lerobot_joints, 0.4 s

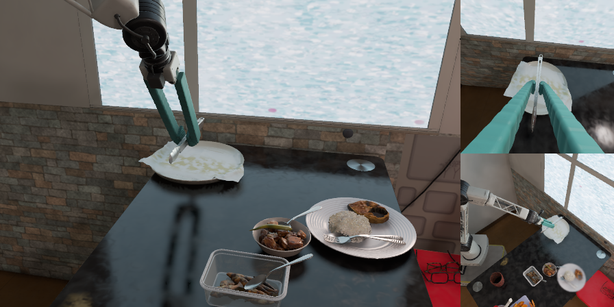R joints -4 16 109 41 33 -71, 917 202 877, 41 39 -82, 68 -73 0, 12. Torso joints 192. Camera 391 -792 1324, 52 75 -41, 83 -56 1
{"j1.pos": -3.6, "j2.pos": 16.4, "j3.pos": 109.5, "j4.pos": 41.2, "j5.pos": 33.2, "j6.pos": -70.5, "grip.pos": 6, "t1.pos": 191.5}

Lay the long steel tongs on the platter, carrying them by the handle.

{"j1.pos": -5.5, "j2.pos": 21.1, "j3.pos": 107.2, "j4.pos": 46.5, "j5.pos": 29.5, "j6.pos": -74.1, "grip.pos": 3, "t1.pos": 191.6}
